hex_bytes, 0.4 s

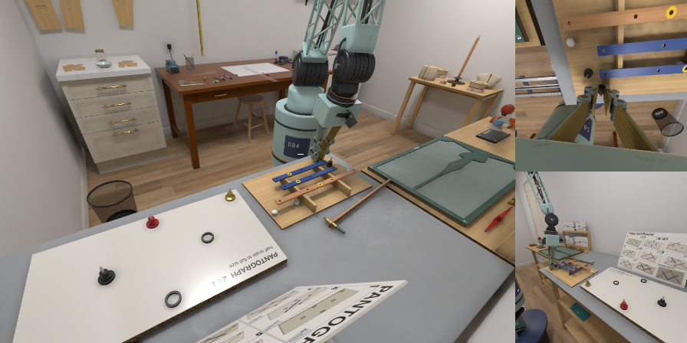R 248 468 775, -7 98 20, -95 0 -32, 14. Base. Camera 512, 2 58 81, 100 -3 0

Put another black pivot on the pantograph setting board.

7B5805681800800800FFF800800800
